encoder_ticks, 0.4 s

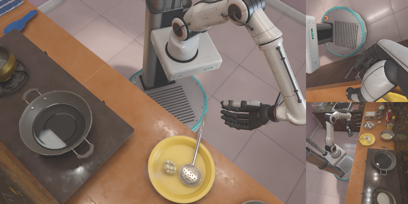R joints -17 33 90 -52 115 -80, 456 37 131, -57 -77 -27, -5 36 -93, 57, tips 21 27 177, 30 106 178, 5 105 178, -18 107 173, -39 110 155. Torso joints 478. Camera 826 -488 1122, -43 21 -88, 32 94 6
1852,2421,3071,1458,3356,1143,57,21,27,177,30,106,178,5,105,178,-18,107,173,-39,110,155,478

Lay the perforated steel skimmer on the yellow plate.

done
